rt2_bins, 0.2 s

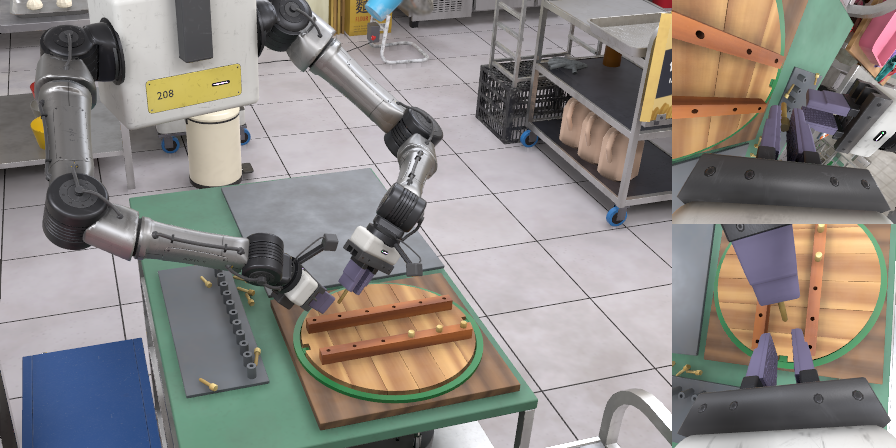R 517 46 1001, 0 68 -73, 100 -2 -2, 20. L 523 112 1016, 0 -62 -78, 1 -78 62, 11. Base. Camera 1705 -666 1982, -73 46 -51, 52 85 1

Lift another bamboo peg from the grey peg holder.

0 117 113 113 95 141 107 118 139 136 119 159 128 127 254 128 128 128
